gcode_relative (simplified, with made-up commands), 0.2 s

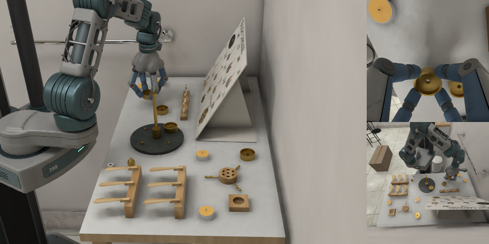R 159 464 55, -6 -1 -100, 84 -54 -4, 37, tips 0 -28 156, 28 0 157, 0 29 157, -29 0 157. Base. Camera 1058 -693 803, -47 72 -52, 85 53 -3

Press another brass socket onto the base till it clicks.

G91 G1 X44.9 Y-0.8 Z15.1 A0.0 B0.0 C-3.0 S22.2
